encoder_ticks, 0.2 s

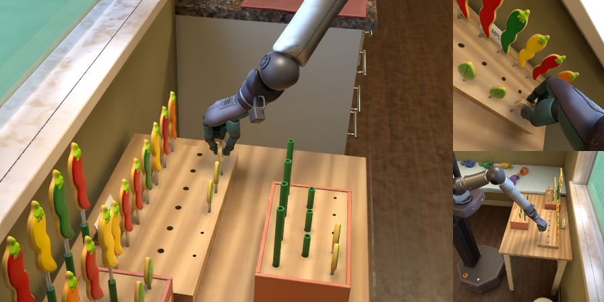R joints 6 66 25 90 57 -25 -77, 640 109 101, 2 -12 -99, 99 16 0, 0, tips 15 37 125, 16 57 126, 6 44 70, -10 40 62, -21 40 55. Torso joints 820. Base. Camera 250 1181 863, 28 -78 -56, -94 -34 2
2120,2799,2336,3070,2692,1765,1175,0,15,37,125,16,57,126,6,44,70,-10,40,62,-21,40,55,820,0,0,2048

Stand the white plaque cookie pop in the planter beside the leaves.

2107,2706,2325,3111,2811,1789,1100,0,16,42,123,16,52,124,6,44,69,-10,41,60,-21,40,55,821,0,0,2048
